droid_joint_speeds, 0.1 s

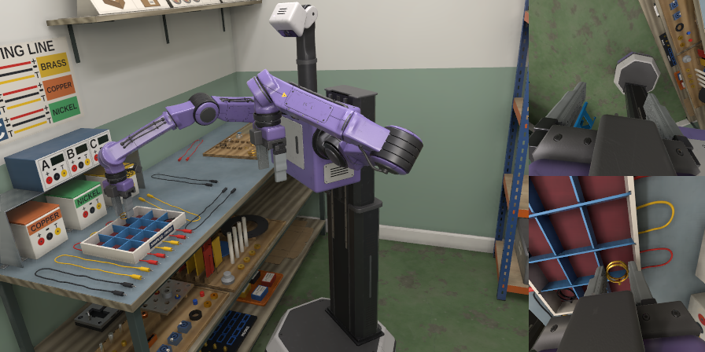R joints 110 -10 -14 44 41 -80 -22, 670 -207 69, 0 0 -100, 67 -74 0, 36. L joints 152 77 66 130 0 -141 111, 318 280 302, 0 0 -100, 0 -100 0, 94. Torso joints 712. Base. Camera 735 1261 714, -35 -86 -37, -91 40 -8

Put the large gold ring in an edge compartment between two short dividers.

[-0.02, 0.01, 0.00, -0.03, 0.00, -0.01, 0.01, 1.00, -0.01, -0.01, 0.00, -0.01, -0.01, 0.01, -0.01, 0.00, 0.000, 0.000, 0.000, 0.00]
